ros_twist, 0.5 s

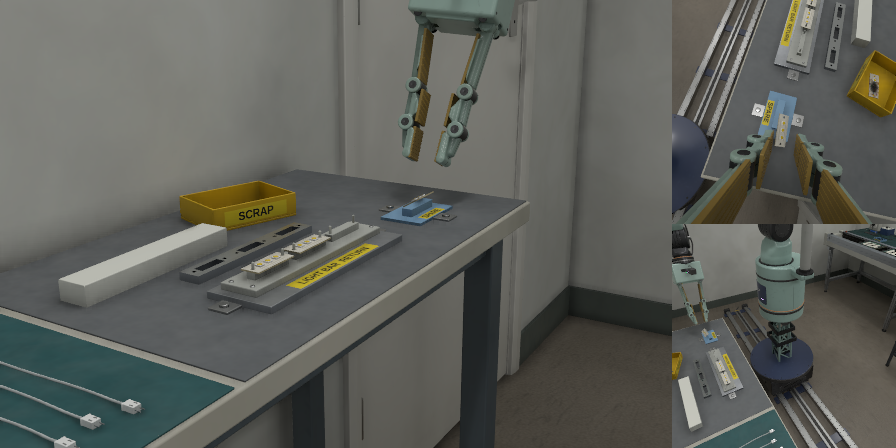R 519 156 878, 4 39 -92, 99 8 8, 33. Camera 41 1155 1107, 51 -81 -29, -85 -53 -2

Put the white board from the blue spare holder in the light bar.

twist: {linear: {x: 0.005, y: 0.009, z: -0.004}, angular: {x: -0.07, y: -0.07, z: 0.44}}
gripper: {position: 0.069}
